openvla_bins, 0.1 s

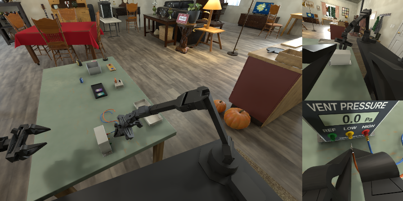R -203 205 791, -64 66 40, -47 -75 47, 4. L -438 151 568, 96 -14 26, 28 68 -68, 66. Camera 697, 0 -77 -64

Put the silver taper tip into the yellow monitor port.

127 128 127 128 129 128 0 128 128 128 128 128 128 255
